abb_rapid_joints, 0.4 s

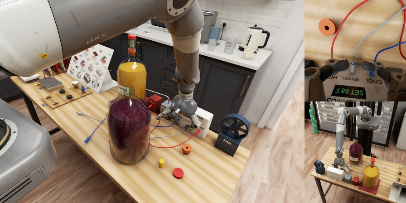R joints 34 63 26 85 -54 43 -81, 666 -192 63, 6 -6 -100, 12 99 -5, 28, tips 0 -26 158, 30 124 158, 0 25 160, -30 124 157. Torso joints 869. Base. Camera 53 -359 610, 72 40 -56, 52 -85 6
MoveAbsJ [34.1,63.1,25.6,85.1,-54.3,43.3,-81.5], vmax, fine, tool0;
g_MoveTo 27.9;
Set_thumb [0.0,-26.4,157.9];
Set_index [30.3,123.8,157.7];
Set_middle [0.0,24.7,160.0];
Set_ring [-30.3,124.4,157.3];
Set_torso [868.5];
Set_base [0.0,0.0,0.0];

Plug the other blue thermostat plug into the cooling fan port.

MoveAbsJ [31.0,51.8,26.6,94.8,-51.2,46.1,-66.1], vmax, fine, tool0;
g_MoveTo 28.3;
Set_thumb [0.0,-26.9,158.2];
Set_index [30.3,124.7,157.3];
Set_middle [0.0,25.4,160.2];
Set_ring [-30.3,124.4,157.2];
